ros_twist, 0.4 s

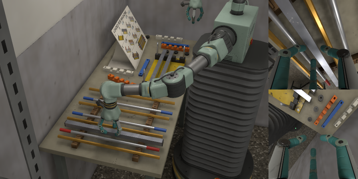R 331 -328 235, 0 0 -100, 22 -98 0, 45, tips 0 -30 147, 27 15 146, -26 16 147. L 403 659 49, -1 0 -100, 16 -99 0, 47, tips 0 32 147, 27 -16 147, -27 -16 147. Base. Camera -200 1649 1119, 36 -73 -58, -90 -44 0

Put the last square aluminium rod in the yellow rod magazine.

right_twist: {linear: {x: 0.000, y: 0.000, z: 0.000}, angular: {x: 0.00, y: 0.00, z: 0.00}}
right_gripper: {position: 0.045}
right_thumb: {thumb_x: 0.000, thumb_y: 0.000, thumb_z: 0.000}
right_index: {index_x: 0.000, index_y: 0.000, index_z: 0.000}
right_middle: {middle_x: 0.000, middle_y: 0.000, middle_z: 0.000}
left_twist: {linear: {x: 0.000, y: 0.001, z: -0.027}, angular: {x: 0.00, y: -0.01, z: 0.00}}
left_gripper: {position: 0.048}
left_thumb: {thumb_x: 0.000, thumb_y: 0.000, thumb_z: 0.000}
left_index: {index_x: 0.000, index_y: 0.000, index_z: 0.000}
left_middle: {middle_x: 0.000, middle_y: 0.000, middle_z: 0.000}
cmd_vel: {linear: {x: 0.000, y: 0.000}, angular: {z: 0.000}}
